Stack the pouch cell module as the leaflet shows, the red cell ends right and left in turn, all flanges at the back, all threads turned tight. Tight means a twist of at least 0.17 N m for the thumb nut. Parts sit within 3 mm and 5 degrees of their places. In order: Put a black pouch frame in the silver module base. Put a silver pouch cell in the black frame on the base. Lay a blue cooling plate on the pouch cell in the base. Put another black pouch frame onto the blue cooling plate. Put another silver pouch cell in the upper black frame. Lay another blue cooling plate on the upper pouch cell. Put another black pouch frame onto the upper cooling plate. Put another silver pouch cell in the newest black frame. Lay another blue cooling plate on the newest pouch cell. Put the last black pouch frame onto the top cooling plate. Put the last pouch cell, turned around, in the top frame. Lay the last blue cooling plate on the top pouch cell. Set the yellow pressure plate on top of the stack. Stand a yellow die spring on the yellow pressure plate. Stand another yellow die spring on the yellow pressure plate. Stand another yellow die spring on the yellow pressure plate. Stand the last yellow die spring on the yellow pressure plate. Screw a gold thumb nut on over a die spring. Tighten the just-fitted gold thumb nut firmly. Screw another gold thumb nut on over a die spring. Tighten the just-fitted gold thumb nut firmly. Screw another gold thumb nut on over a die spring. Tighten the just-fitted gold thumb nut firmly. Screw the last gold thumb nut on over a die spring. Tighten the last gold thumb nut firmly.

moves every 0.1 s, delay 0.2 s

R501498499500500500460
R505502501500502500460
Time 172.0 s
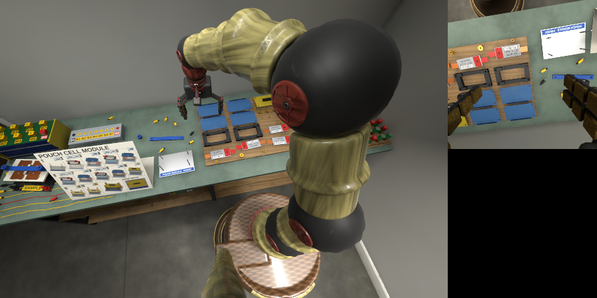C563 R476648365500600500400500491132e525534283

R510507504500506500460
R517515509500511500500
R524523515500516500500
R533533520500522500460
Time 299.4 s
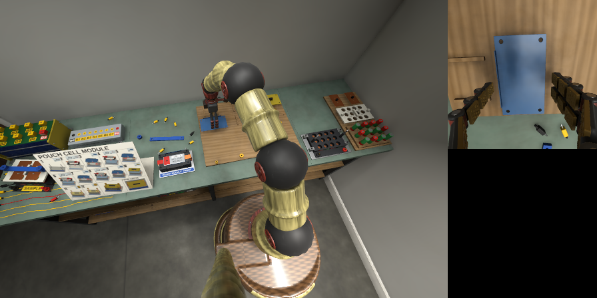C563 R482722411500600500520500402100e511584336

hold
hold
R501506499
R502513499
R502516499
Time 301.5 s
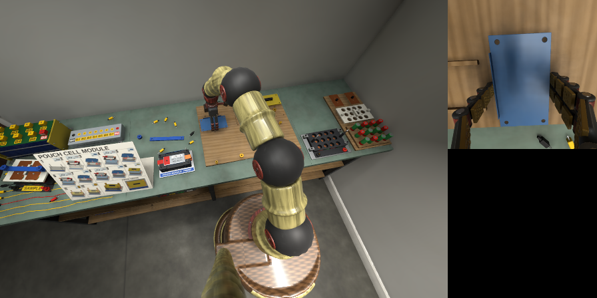C563 R482729412500600500519500402094e510589339

hold
hold
R501498499
hold
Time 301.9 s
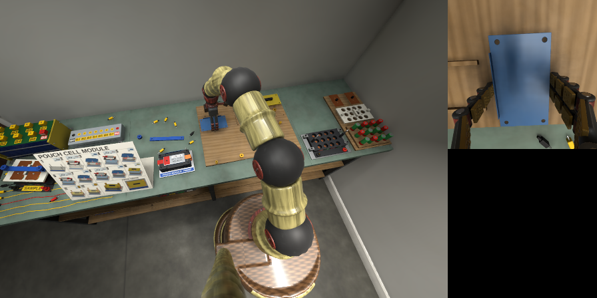C563 R482729412500600500519500402093e510589339

hold
hold
R501490499
R501481499
R501467499
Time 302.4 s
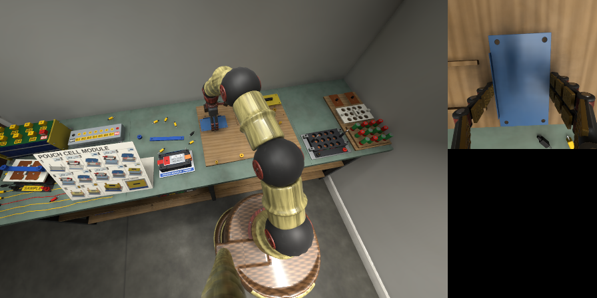C563 R482729412500600500519500402093e510588339

R501459498
R497451495
R492450489
R483458477
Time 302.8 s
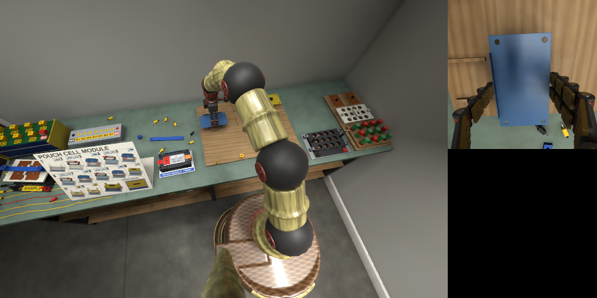C563 R482716411500600500519500402093e512578333

R475471466
R466486455500499500500
R461494449
R459498445
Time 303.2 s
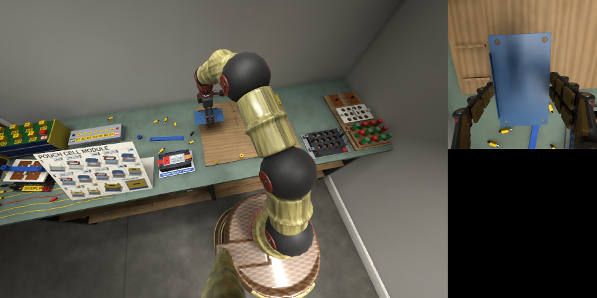C563 R473701401500600501519501402093e508567323

R459498445
R459498445
R459499444
R459498445499499501500
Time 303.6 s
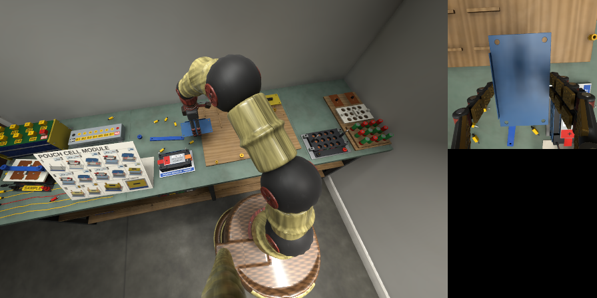C563 R456701379500600501520501402093e500562311

R459498447
R463499451
R469501458
R478507470
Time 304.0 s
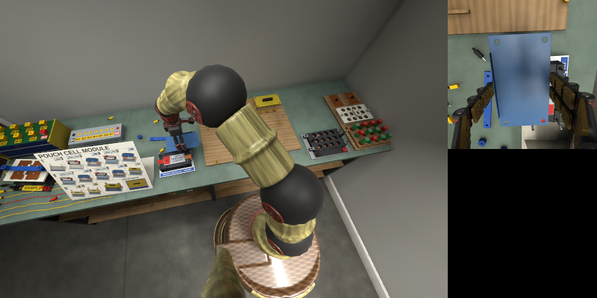C563 R438701357500600501521501402093e493560301

R487514481
R494516491
R499514497
R501508500
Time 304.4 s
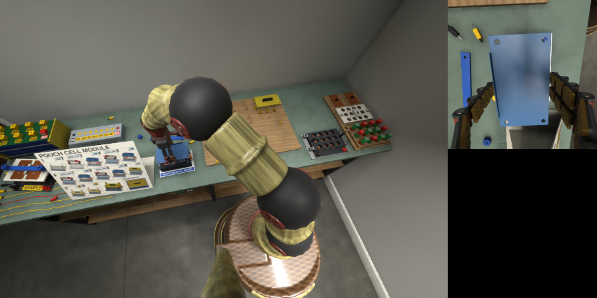C563 R430705346500600500521500402093e488563298

R501502500500500500500
R501497499
hold
hold
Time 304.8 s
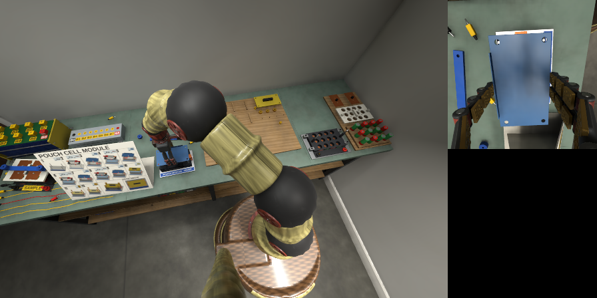C563 R430709346500600500521500402093e487564299

hold
R501499500
R501502499
R501504499
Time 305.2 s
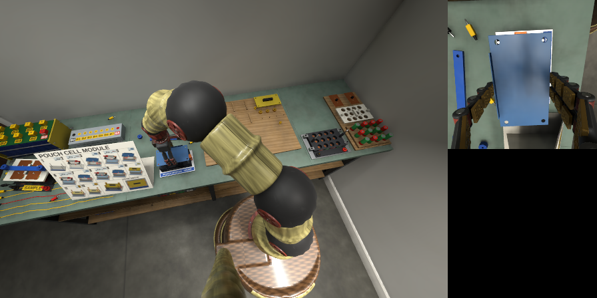C563 R430709346500600500521500402093e487564299

R501504499
R501503499
R501504499
R501503499
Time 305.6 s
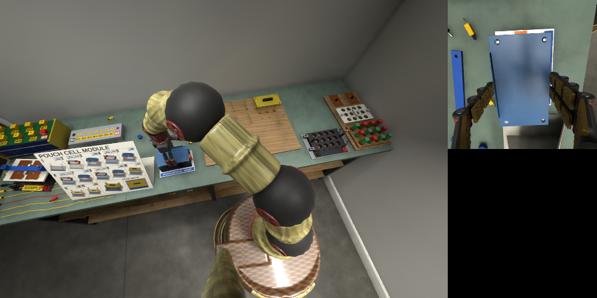C563 R430711346500600500521500402093e486565300

hold
hold
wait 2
R501504499
R501509499
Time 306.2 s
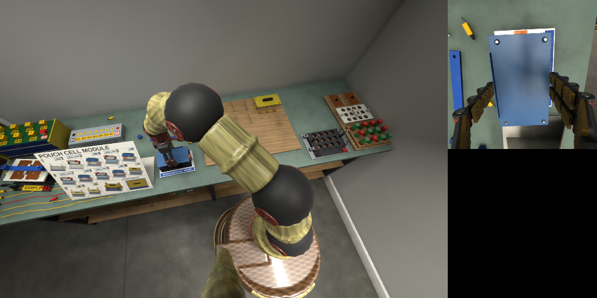C563 R429712346500600500521500402093e485566300

R501512499
R501510499
R501509499
R501506499
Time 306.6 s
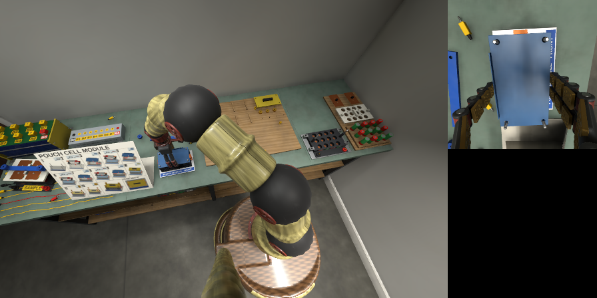C563 R429717346500600500521500402093e484569301

R501503500
R501500499500500500510
R501500499499500500509
hold
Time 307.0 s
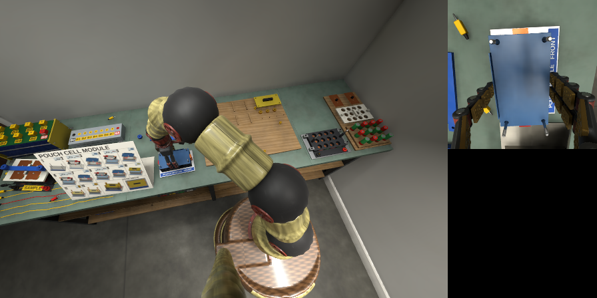C563 R429719346500600501521501402093e483571302

hold
R501499499500500500500
hold
hold
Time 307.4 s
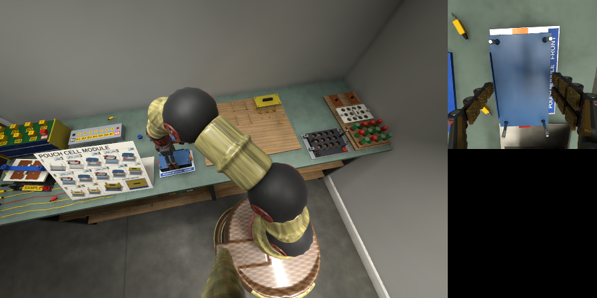C563 R429720346500600500521500402102e483571302

hold
hold
R501490500
R501480499
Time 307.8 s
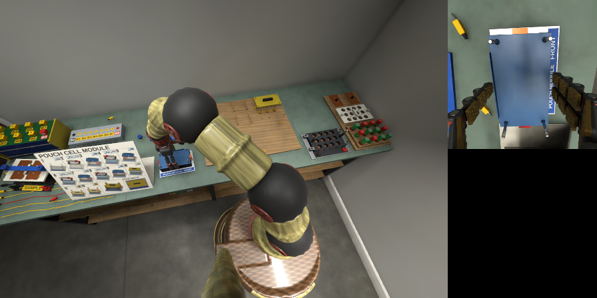C563 R429720346500600500521500402102e483571302

R501466499
R503459500500500500460
R509458506500500500460
R518465512500500500460
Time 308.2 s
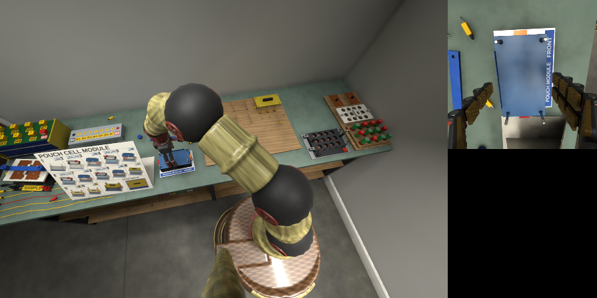C563 R430708346500600500521500402102e487564299

R530477522
R541489531
R550497538500500499460
R555499542500500499460
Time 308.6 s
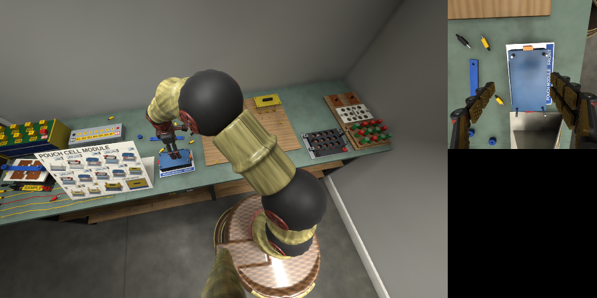C563 R441698355499600500521500402089e496558301

R557499542500500500460
R557498542500500500460
R557498542501500499465
R556498543
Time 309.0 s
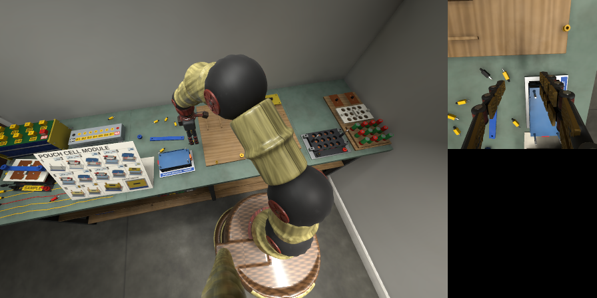C563 R463699372499600499521499402053e507558308

R556499543
R557499543
R557499543
R557499543501501499500
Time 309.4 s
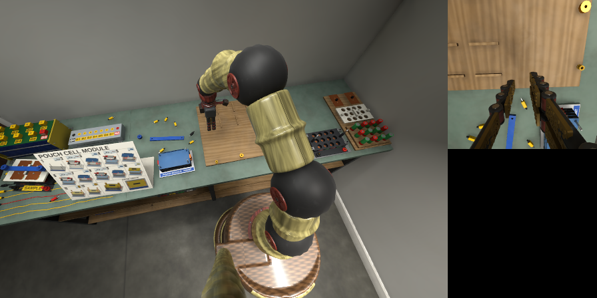C563 R486699390499600499521500402027e517560317

R557498543
R557499543
R556500543
R556501543
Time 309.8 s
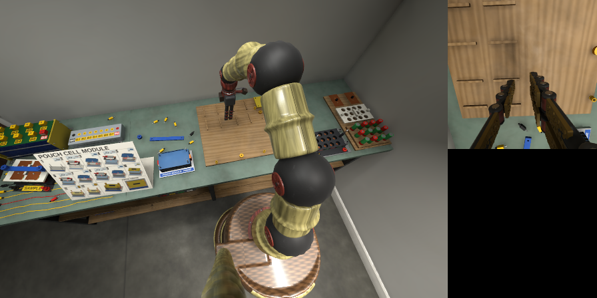C563 R509698408499600499520500402027e527565327

R556504543
R556507543
R556512542
R555514542
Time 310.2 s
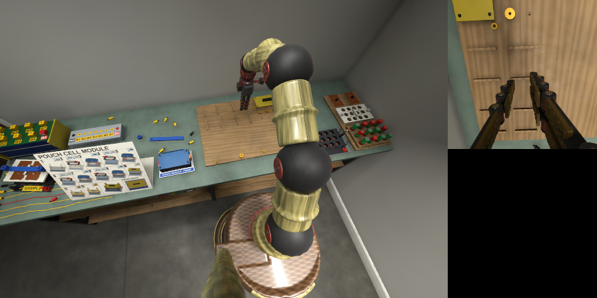C563 R532701426500600499520499402027e538574338

R554517541
R553518541
R551519539
R548517536
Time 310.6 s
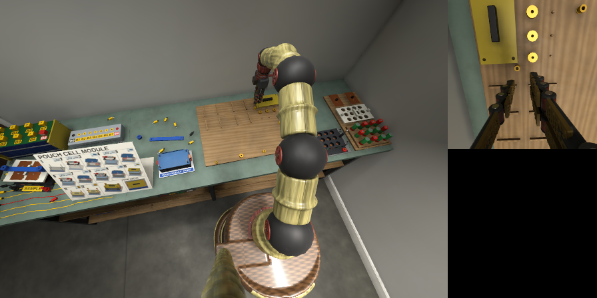C563 R555708443500600499520499402027e549591349

R539515529
R529512522
R516511513
R506511505
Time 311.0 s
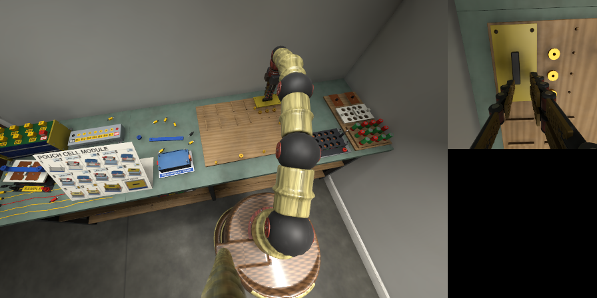C564 R571714456500600499520499402027e557612357

R501507500
hold
R499498498
hold
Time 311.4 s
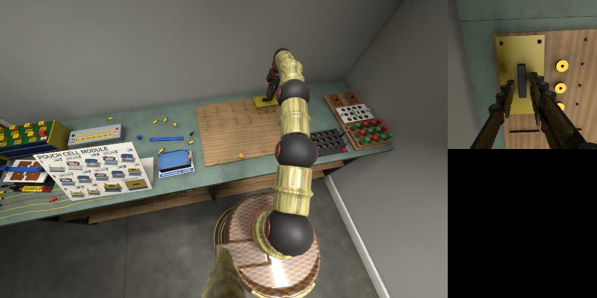C564 R574718458500600500520500402027e559616358

hold
hold
R498498498
R497498497
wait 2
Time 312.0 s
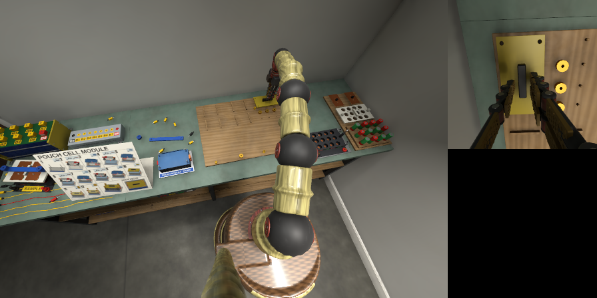C564 R573718458500600500520500402027e558616358

hold
R500505498
R499512498
R499515498
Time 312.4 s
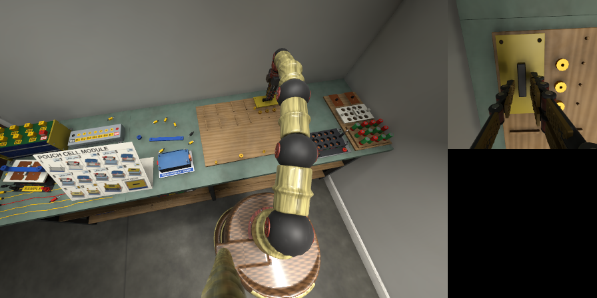C564 R573719458500600500520500402027e558616358

R499512499
R500506499
R499502497
hold
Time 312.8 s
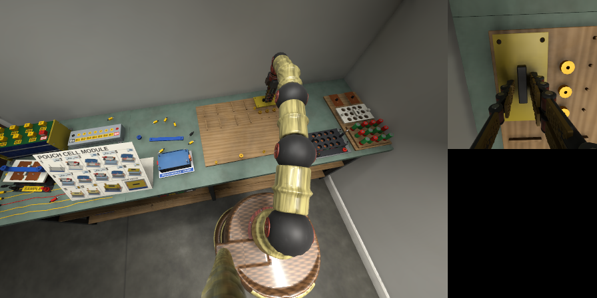C564 R573725458500600500520500402027e558621359

hold
hold
R500498498500501500482
hold
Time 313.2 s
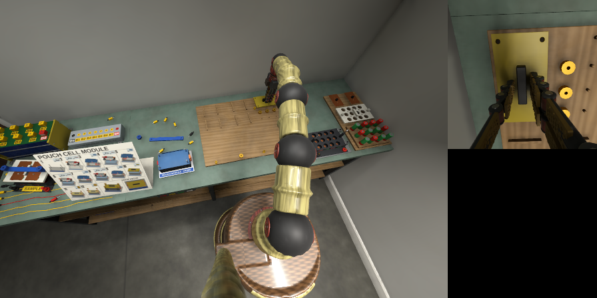C564 R573725458500600500520500402027e558620359

hold
R499498498
hold
hold
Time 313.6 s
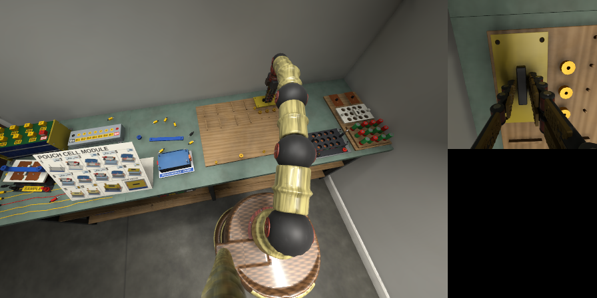C564 R573725458500600500519500402017e558621359

hold
hold
hold
hold
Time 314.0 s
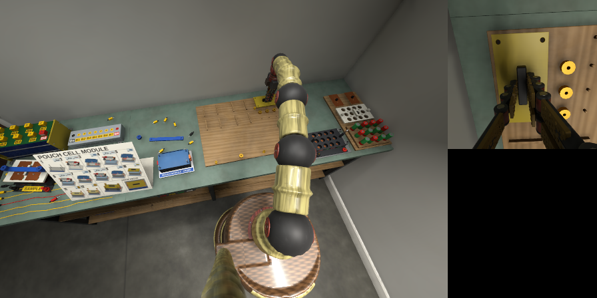C564 R573725458500600500519500402015e558621359

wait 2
R499490498
R499481497
R496470495
R490464490
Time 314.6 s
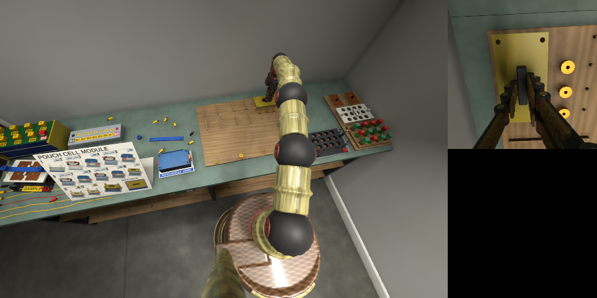C564 R573722457500600500519500402015e558618358

R478467482
R466474473
R456478465
R451476461
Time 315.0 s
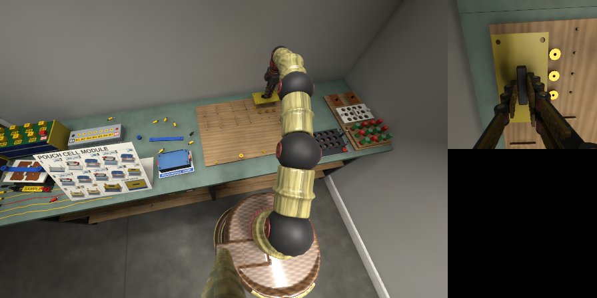C564 R564711451500600501519501402015e553601353

R448476458499499501500
R447477457
R447480457
R447482458499500500500
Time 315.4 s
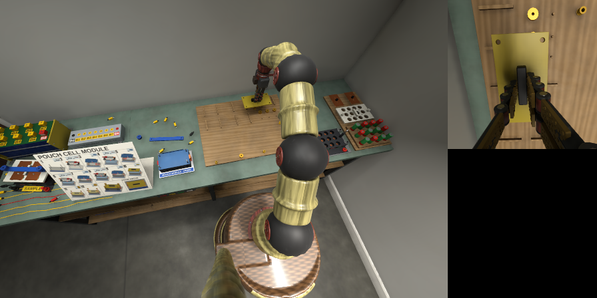C564 R544702435500600501520501402015e544580342

R447486457
R446489457
R446493456
R446496457
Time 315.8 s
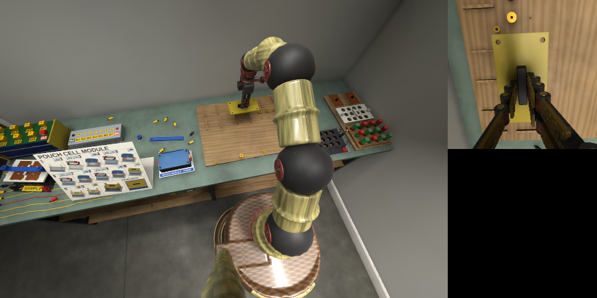C563 R522697417501600501520501402015e533567331

R446498457
R447498456
R447497457
R446497456499499501500
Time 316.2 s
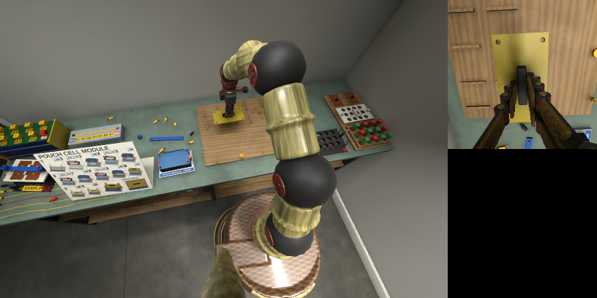C563 R499696400501600501520501402015e523561321

R446498457
R446498456
R446498457
R446498456
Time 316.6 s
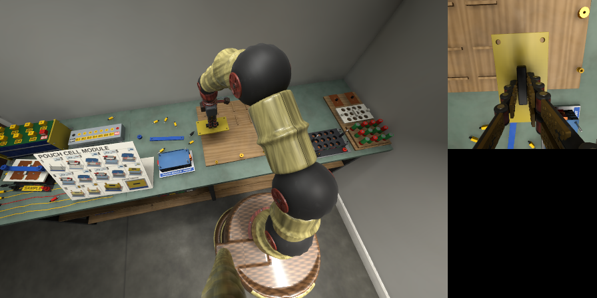C563 R477696382500600501521501402015e513557312

R446497457
R446497457
R446498457
R447498457
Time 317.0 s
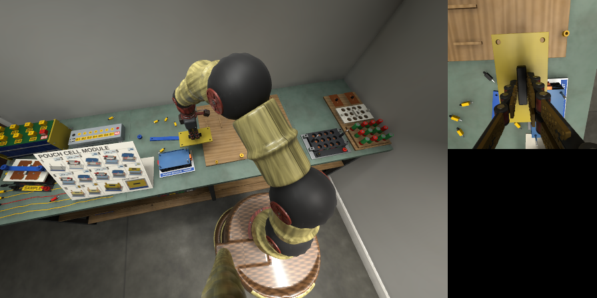C563 R454696365501600501521501402015e503556303

R452498461
R459500467
R471506477
R482513485
